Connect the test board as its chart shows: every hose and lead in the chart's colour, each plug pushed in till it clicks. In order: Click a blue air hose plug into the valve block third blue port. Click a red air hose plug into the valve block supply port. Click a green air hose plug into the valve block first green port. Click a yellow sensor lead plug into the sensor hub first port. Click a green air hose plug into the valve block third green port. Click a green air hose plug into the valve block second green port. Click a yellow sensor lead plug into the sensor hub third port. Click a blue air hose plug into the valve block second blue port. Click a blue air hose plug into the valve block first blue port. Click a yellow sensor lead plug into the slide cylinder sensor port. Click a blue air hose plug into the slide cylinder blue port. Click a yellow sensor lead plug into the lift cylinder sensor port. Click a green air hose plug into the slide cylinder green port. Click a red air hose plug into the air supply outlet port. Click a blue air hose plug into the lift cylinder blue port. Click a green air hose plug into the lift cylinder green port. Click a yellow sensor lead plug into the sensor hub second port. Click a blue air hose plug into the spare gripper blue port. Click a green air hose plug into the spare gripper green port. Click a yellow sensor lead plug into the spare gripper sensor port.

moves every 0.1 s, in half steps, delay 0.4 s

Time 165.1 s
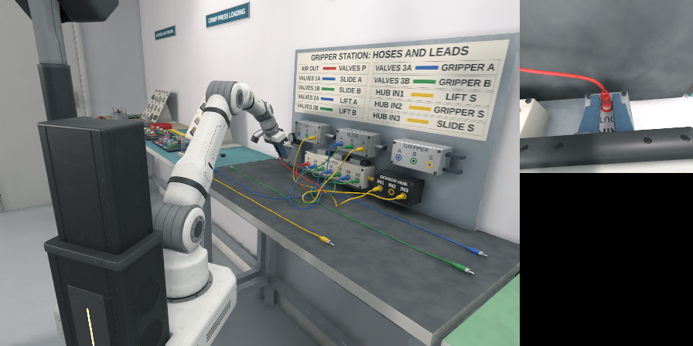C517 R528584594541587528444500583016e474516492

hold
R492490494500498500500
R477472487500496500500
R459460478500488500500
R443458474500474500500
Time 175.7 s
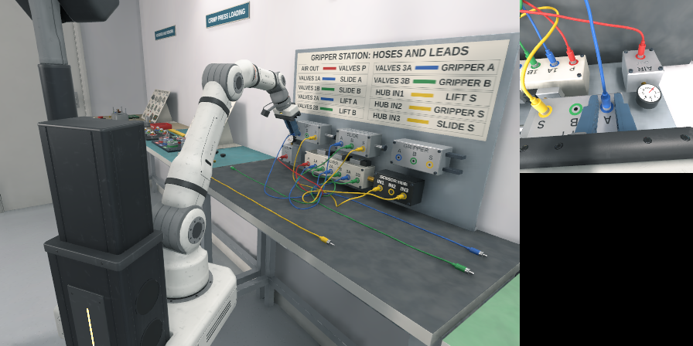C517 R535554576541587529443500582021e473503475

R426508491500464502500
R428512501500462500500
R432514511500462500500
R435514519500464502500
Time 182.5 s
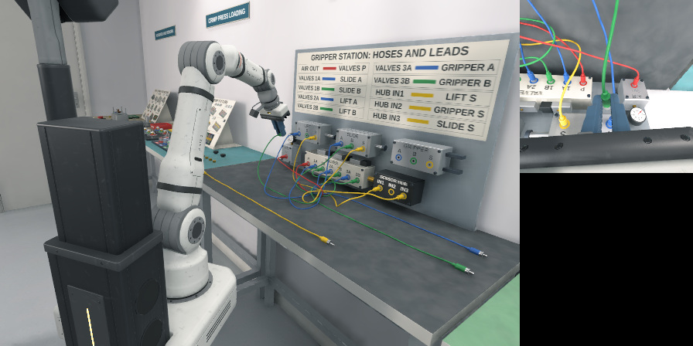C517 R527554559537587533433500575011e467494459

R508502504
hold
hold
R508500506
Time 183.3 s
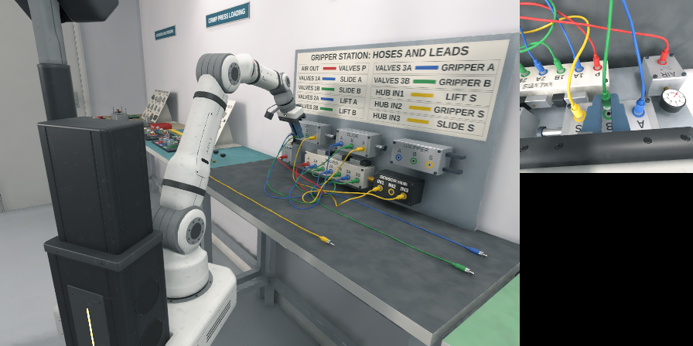C517 R540556564541587528444500583011e474499467

R508500506
R512500507
R514500509
R519500511
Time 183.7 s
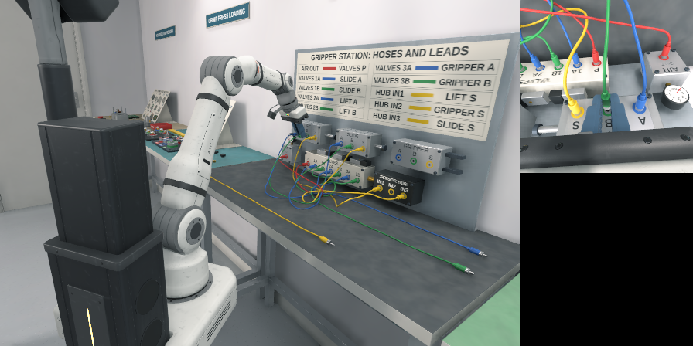C517 R543556566541587528444500583011e475500469

R521500513
R521500513
R512500507
R506500502
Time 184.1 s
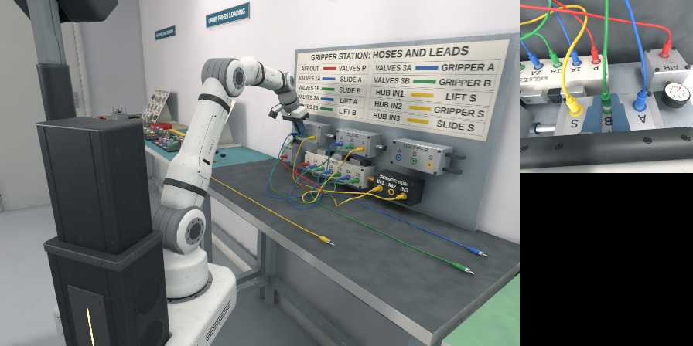C517 R544556567540587527443500583011e477502471

R500500498
R498500498
hold
hold
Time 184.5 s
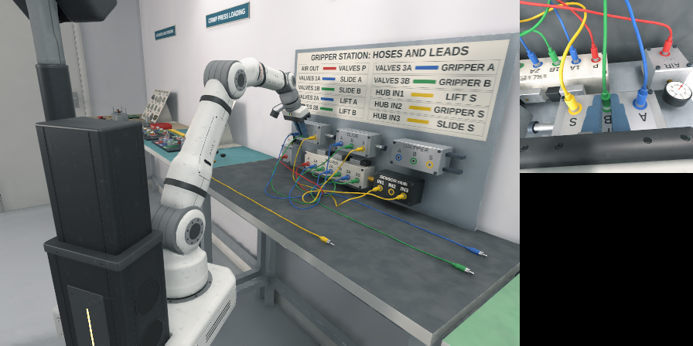C517 R545556568540588527444500583011e477502472

R500498498500500500510
hold
hold
R500498500
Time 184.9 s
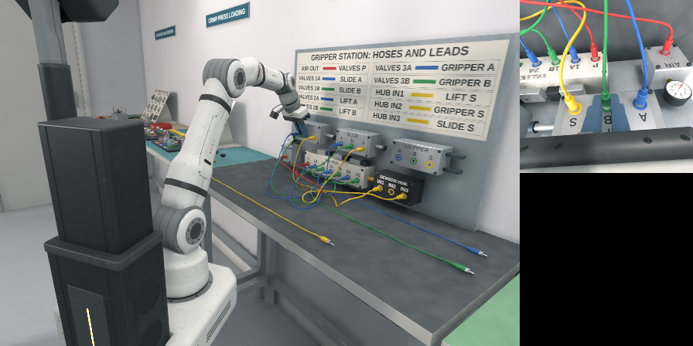C517 R545556568541587528443500582011e476501471

hold
R498498498
R481488489
R461478480500496500500
R433472471500484500500
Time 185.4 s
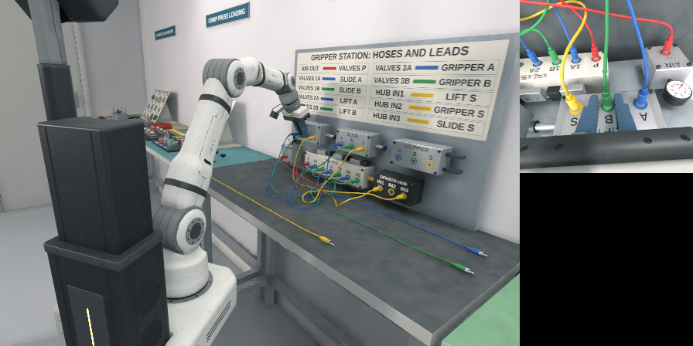C517 R545556568541587528443500582021e477501471

R411476468500472500500
R397490474500466500500
R393504485500462502500
R398512494498462502500
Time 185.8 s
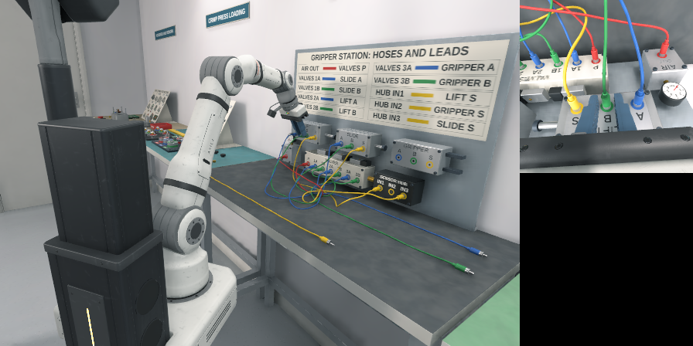C517 R540553565541587529441500581021e472497465

R402512500500462500500
R404514506500462500500
R406514508500460502500
R408514510500460502500
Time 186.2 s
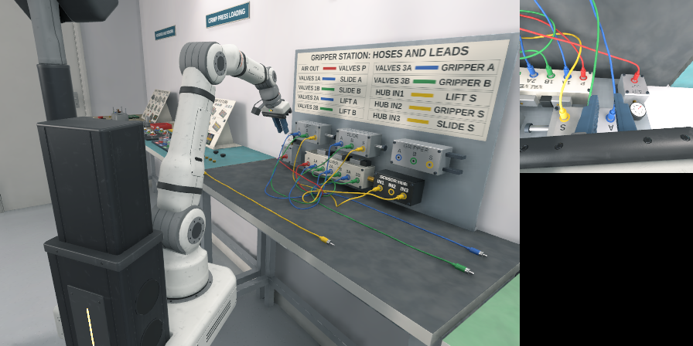C517 R519552560532586539423500564021e463491453

R410514512500462500500
R413514514500462500500
R413514514500462502500
R412516512500460502500
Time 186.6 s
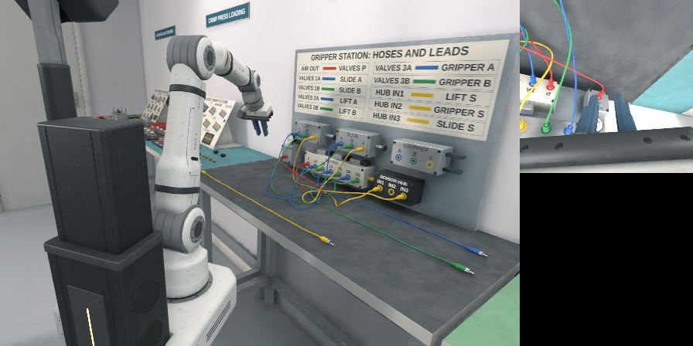C517 R499555561520586546408500540021e458490448

R413518514500460500500
R413520516500462500500
R413524516500462502500
R413530514500462502500
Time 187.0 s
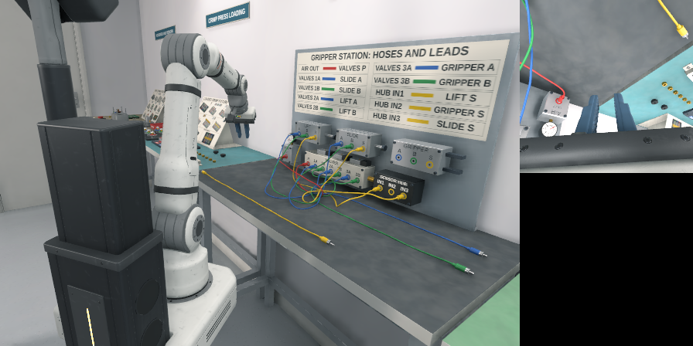C517 R480558564507586550401500513021e456489447

R415538516500462500500
R421552517500460500500
R433568519500460502500
R449584518500462502500
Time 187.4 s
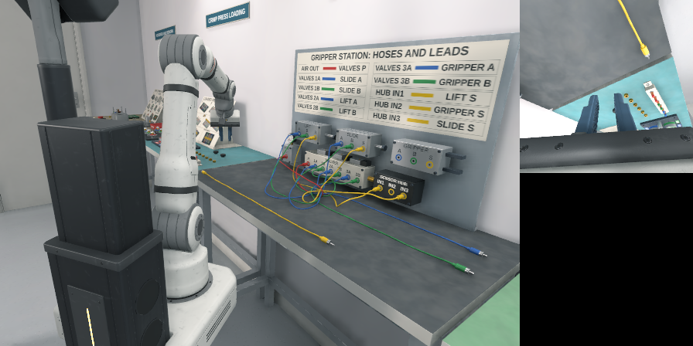C517 R461563567493586550401500484021e454490450

R463592514500466500500
R478584507500474500500
R490566502500482502500
R498536500500490502500
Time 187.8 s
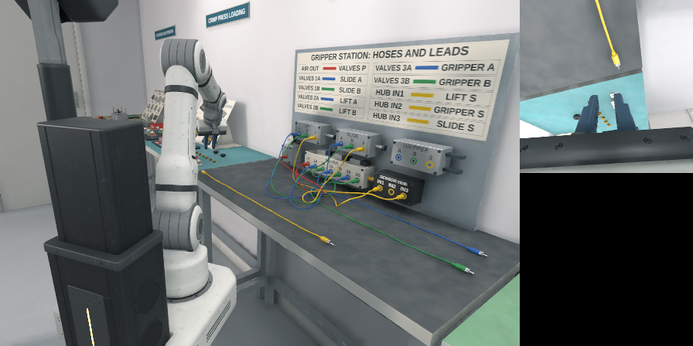C517 R446575571479587545410500457021e453493460

hold
hold
hold
R500516500
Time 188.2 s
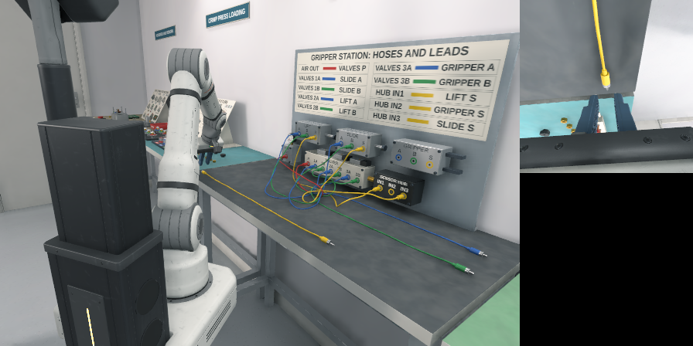C517 R442591573471587541418500442021e454497469

R500532498
R500536498500500498500
R500526498
R500512498
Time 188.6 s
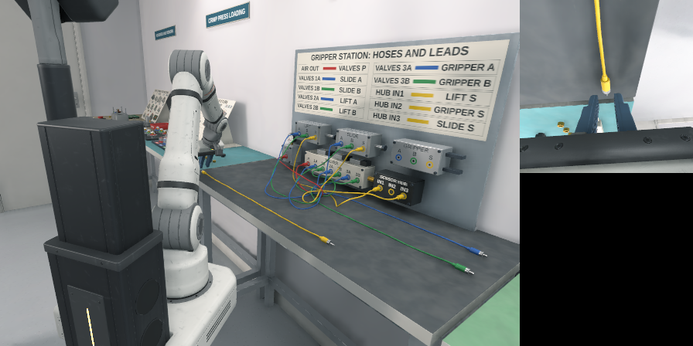C517 R442592573471587541419500442021e454497469

R500504500
hold
R500500500500500500479
hold
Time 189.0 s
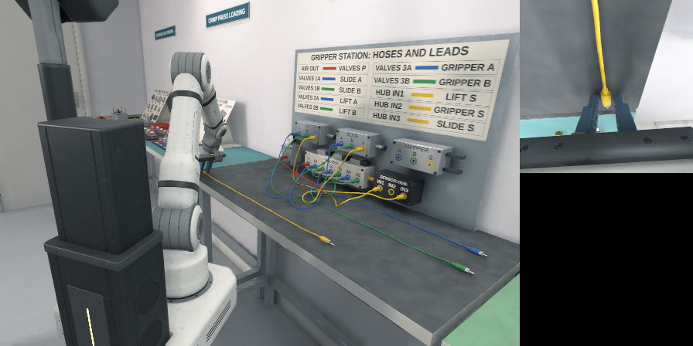C517 R442598572471587540419500442021e454498471

hold
hold
hold
hold
hold
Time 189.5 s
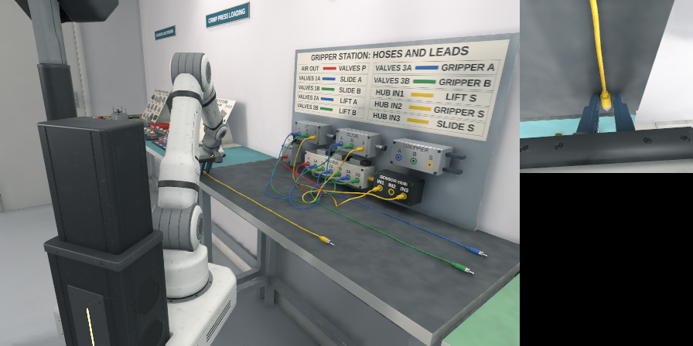C517 R442598572471587541419500442012e454498471

hold
R502476498500502500500
R508448494500506500500
R521420481500512500500
R533410471500516500500
R544408458500520500500
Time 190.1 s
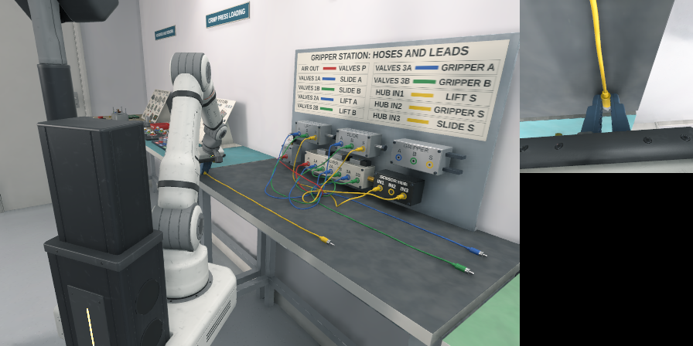C517 R442597572471587541419500442011e454497470

R556416450500522500500
R570432443500524500500
R582446440500526500500
R587462438498526500500
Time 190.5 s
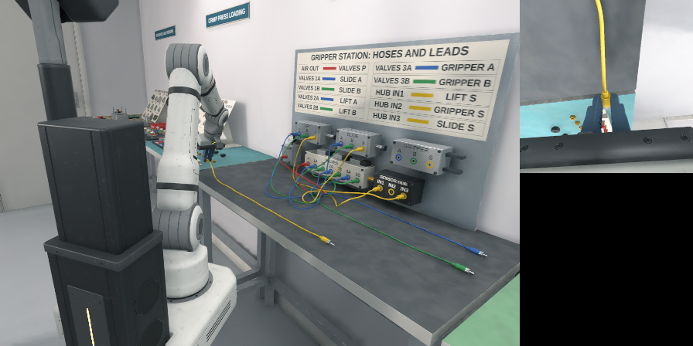C517 R448579566476587544413500451011e454492457

R593472438498528500500
R597480438500528498500
R597482438500528498500
R597486438498530500500
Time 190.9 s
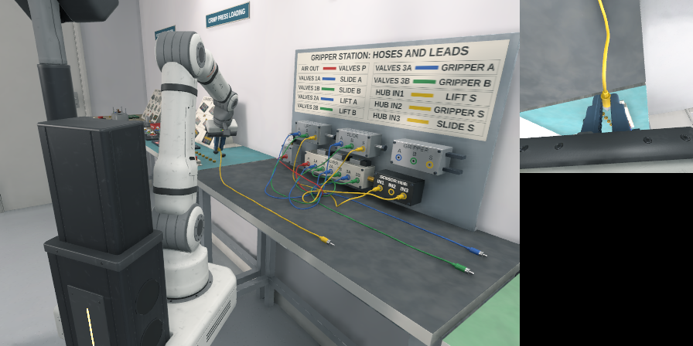C517 R464567554484586548405500468011e455488441

R599490438498530500500
R601494438500530498500
R601494438500532498500
R601496438498532500500
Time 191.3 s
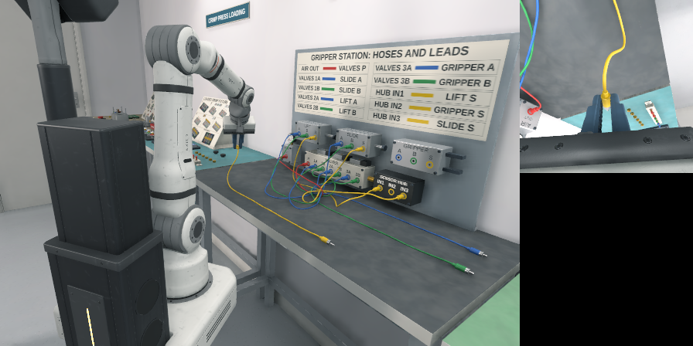C517 R484563541494586550401500488011e453487431

R603498437498532500500
R603500439500532498500
R603500437500532498500
R603500437498532498500
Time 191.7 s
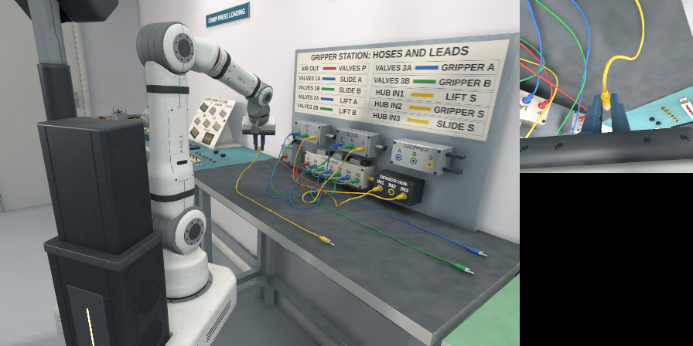C517 R505562527505586550401499511011e451487426

R603502437498530498500
R603504439500530498500
R603504439500530500500
R603506439500530500500
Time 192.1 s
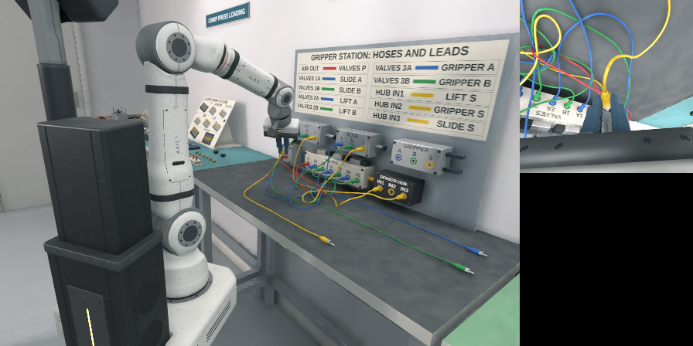C517 R526562514516587547406500533011e452487426

R603510439498530500500
R603512439498530498500
R603514439500528498500
R602520442500526498500
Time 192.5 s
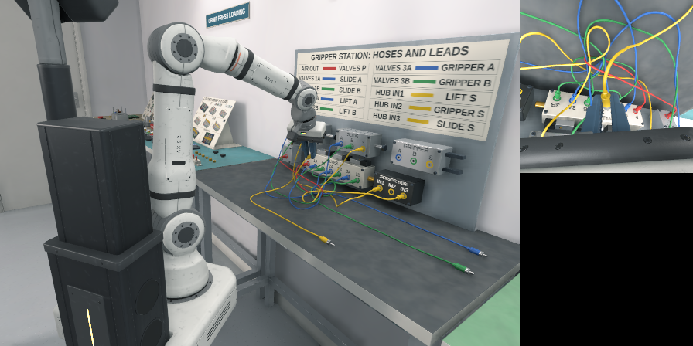C517 R547562502526587543415499552011e458487429

R602526446500526500500
R600542454500526500500
R594556460500524498500
R587566472498520498500
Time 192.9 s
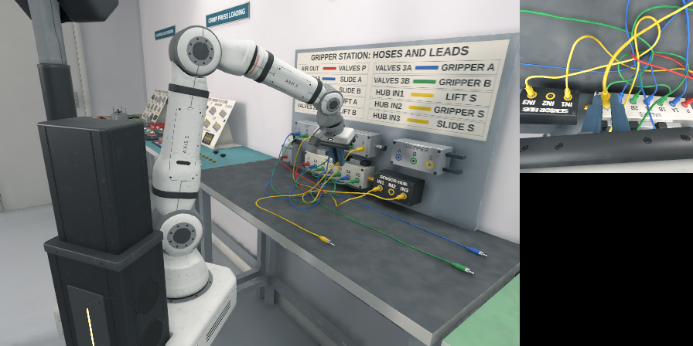C517 R568565489534587537427500568011e468488432

R577566485498518498500
R560560497500512500500
R538546504
R518524505
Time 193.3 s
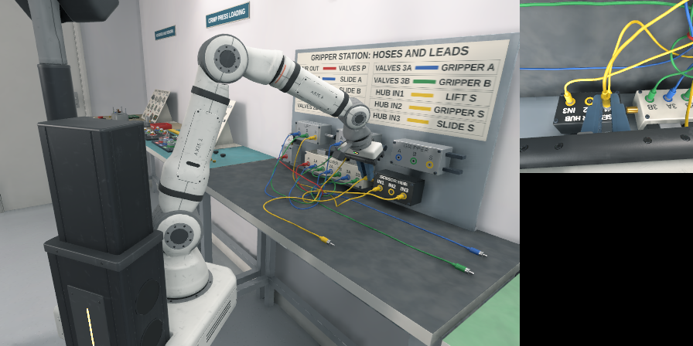C517 R588575481539587530439500579011e483492436

R506510504
hold
hold
R506500506
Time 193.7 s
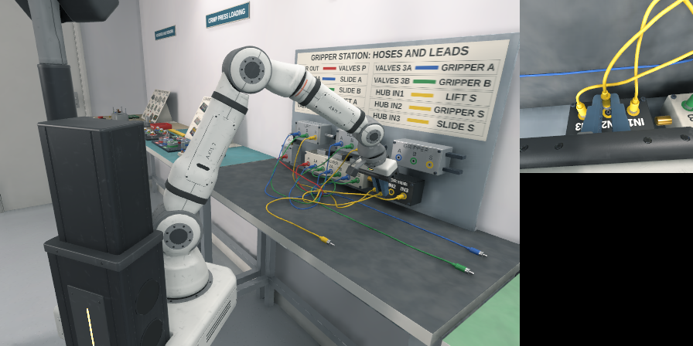C517 R597585481541587528443500582011e493497439

R513500511
R513502513
R510500508
R508498504
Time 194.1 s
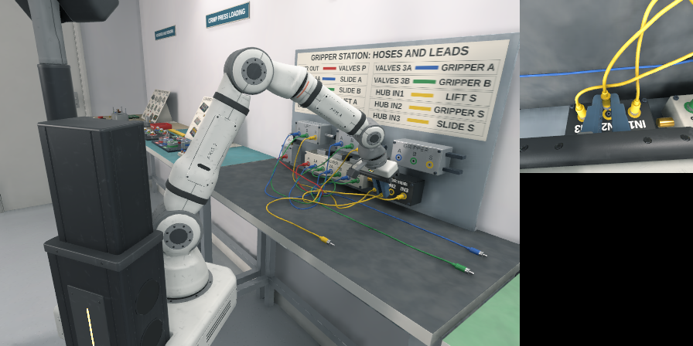C517 R597585481541587528443500582011e494497439

R510500506
R512500509
R517500513
R521502515
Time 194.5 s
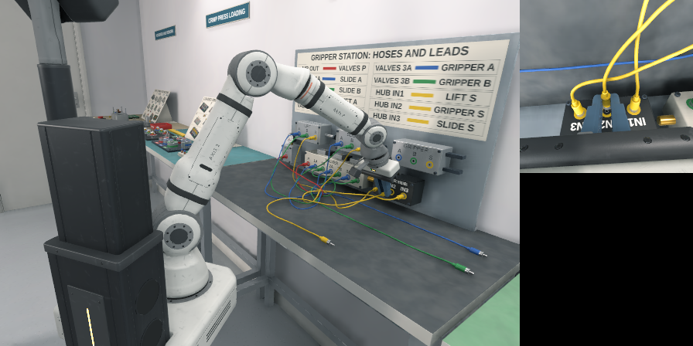C517 R600585483541587528443500582011e496498440

R521502517500500498500
R519502515
hold
R506502506
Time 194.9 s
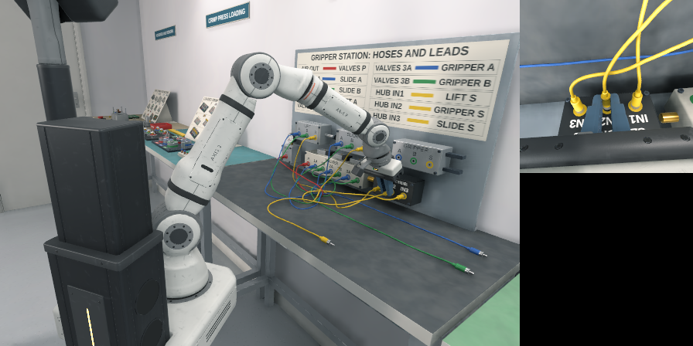C517 R602585484540587528444500583011e498500441

R500500502
R498500500
hold
hold
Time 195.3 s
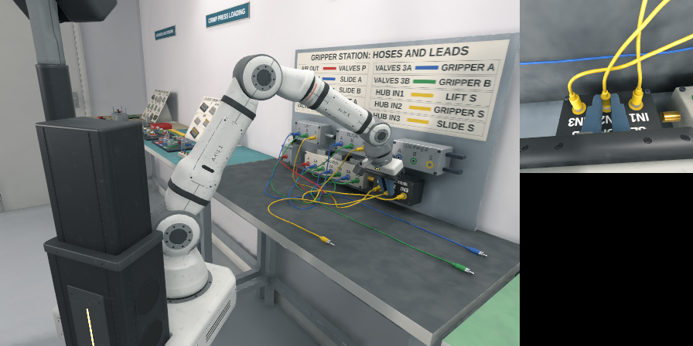C517 R602585485540587527444500583011e498500441

R498500500500500500510
R500500502500500500505
hold
hold
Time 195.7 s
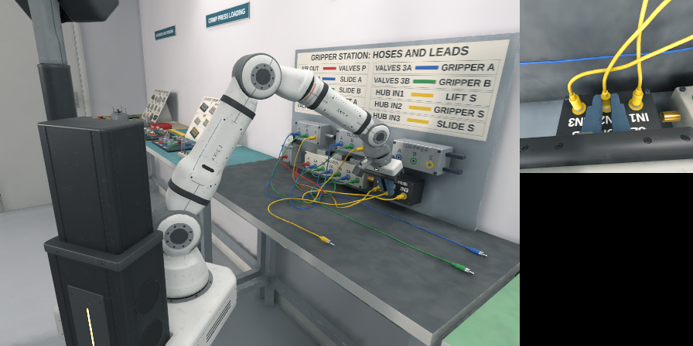C517 R602585485541587528444501583011e498500441

hold
hold
R500500500500500500505
hold
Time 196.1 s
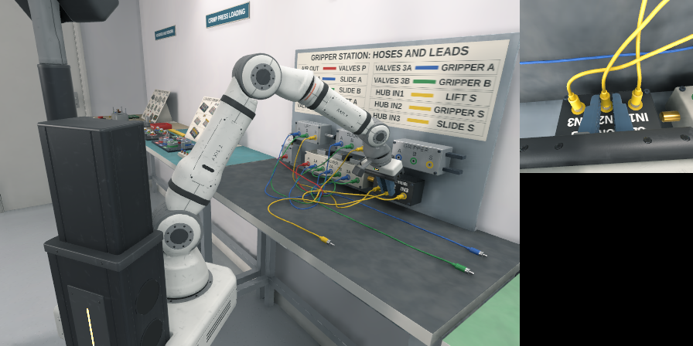C517 R602585485541587528444501583016e498500441

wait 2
R494490492
R481474483500502500500
R466460463500512500500
R457456442502526500500
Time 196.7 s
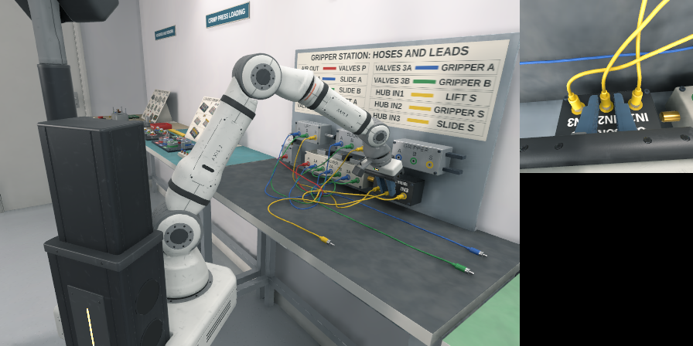C517 R602585485541587528444501583021e498500441

R457462426502534500500
R464474417500538502500
R482486417500538502500
R500494418500540500500
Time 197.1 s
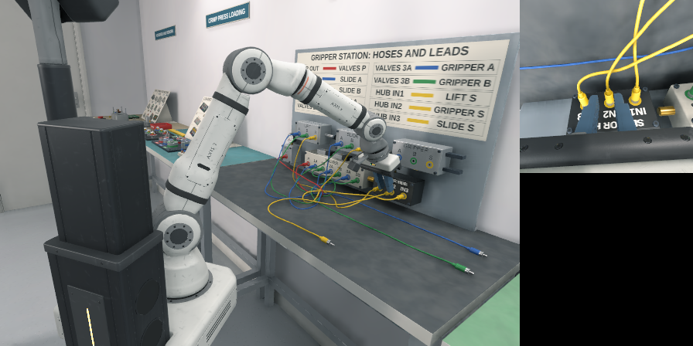C517 R596578478544586524452500587021e489495437

R517498419498540500500
R525500423498538500500
R533504429500538500500
R535504432500540500500
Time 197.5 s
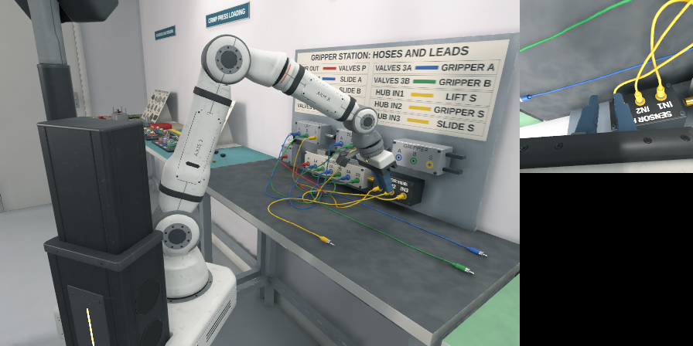C517 R592574461549586512477499597021e480491433

R539504434500540500500
R541504436500538500500
R543506436500538500500
R545506440500538500500
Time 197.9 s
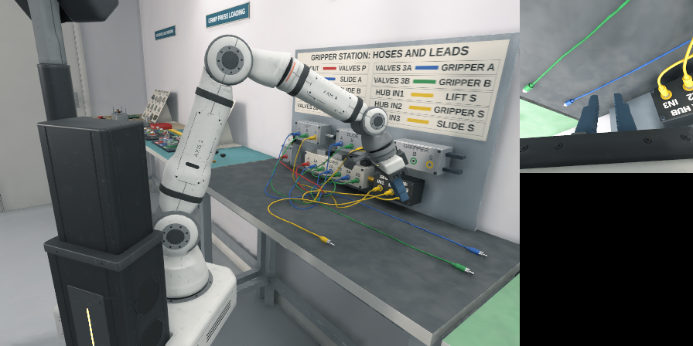C517 R598575445550587498506499600021e484492431

R550508442500540500500
R554508444498540500500
R560512451498538498500
R568514463500538498500
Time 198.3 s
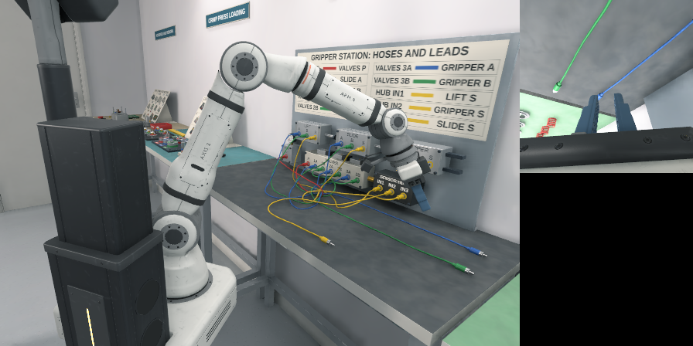C517 R607576432547587485533498594021e493496430

R573524479500538498500
R574542493500538500500
R558554499500532500500
R534558501500526498500
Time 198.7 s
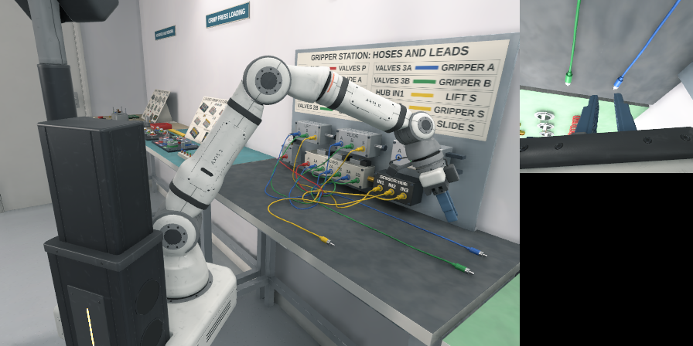C517 R620578422541587472559498581021e507504430

R514544499498516498500
R504522500
hold
hold
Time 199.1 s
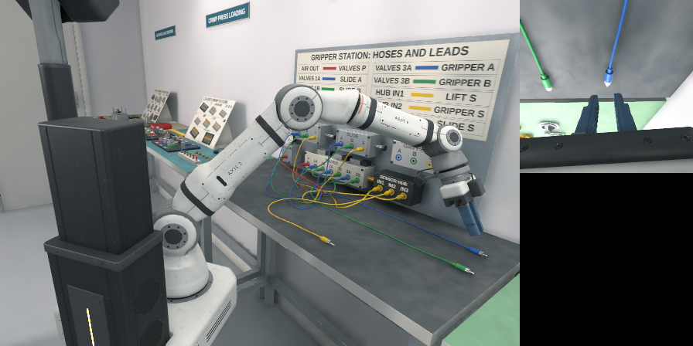C517 R632588421533587463576498564021e523518433

hold
R502518500502500500500
R502532500
R502536500
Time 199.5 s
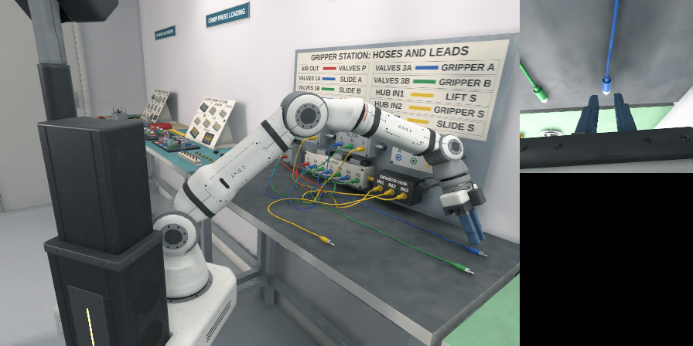C517 R633591421533586462578498562021e525519433

R502526500
R500514500
hold
hold
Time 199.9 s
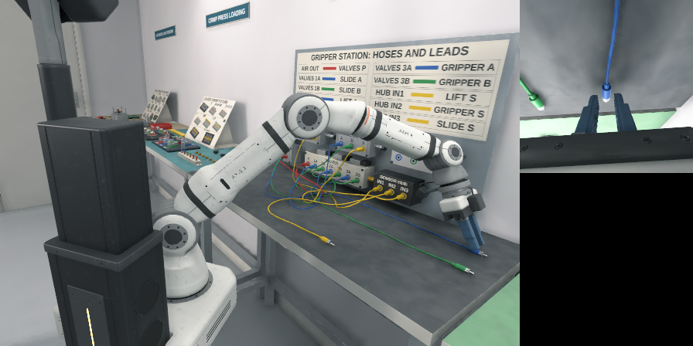C517 R633596421532587462578498562021e526521433

R500500500500502500493
hold
hold
hold
R500500500500498502486
